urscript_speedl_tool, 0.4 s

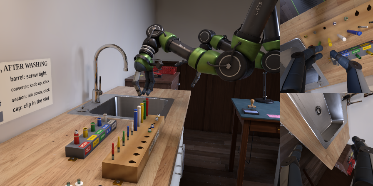R 259 164 1353, -56 70 45, -54 -72 44, 126, tips 0 -75 146, 12 74 147, -12 74 147. L 16 191 966, -2 100 -1, -67 -2 -75, 18, tips 0 18 145, 12 -17 146, -12 -17 147. Base. Camera 365, 0 20 98, 100 -2 0

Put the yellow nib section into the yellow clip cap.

speedl(in_tool([-0.001, 0.000, 0.000, 0.00, 0.00, 0.00]), a=5) # right
rq_move(0) # right
set_thumb([0.000, 0.000, 0.000]) # right
set_index([0.000, 0.000, 0.000]) # right
set_middle([0.000, 0.000, 0.000]) # right
speedl(in_tool([0.010, -0.153, 0.125, -0.02, 0.00, -0.16]), a=5) # left
rq_move(218) # left
set_thumb([0.000, 0.000, 0.000]) # left
set_index([0.000, 0.000, 0.000]) # left
set_middle([0.000, 0.000, 0.000]) # left
set_base([0.000, 0.000, 0.000])
